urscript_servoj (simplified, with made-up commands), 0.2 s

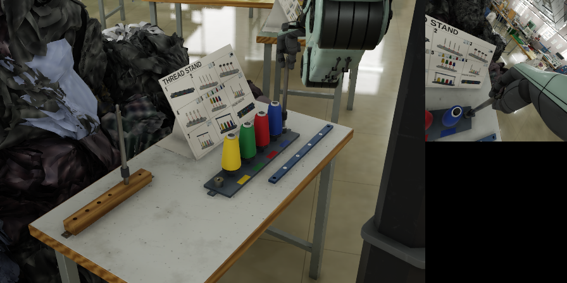R joints 53 50 57 17 -73 -27, 603 -577 1041, 1 -1 -100, 90 -44 1, 0, tips 10 44 149, 31 64 150, 8 54 84, -14 50 75. Torso joints 728. Camera -336 761 1695, 60 -62 -51, -72 -69 -1
servoj([0.9295, 0.8659, 0.9926, 0.2927, -1.2665, -0.4726])
rq_move(255)
set_thumb([0.010, 0.044, 0.149])
set_index([0.031, 0.064, 0.150])
set_middle([0.008, 0.054, 0.084])
set_ring([-0.014, 0.050, 0.075])
set_torso([0.728])

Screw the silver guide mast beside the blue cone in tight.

servoj([0.9293, 0.8663, 0.9886, 0.2918, -1.2636, -0.4731])
set_thumb([0.023, 0.054, 0.145])
set_index([0.026, 0.056, 0.145])
set_middle([0.008, 0.054, 0.083])
set_ring([-0.014, 0.050, 0.074])
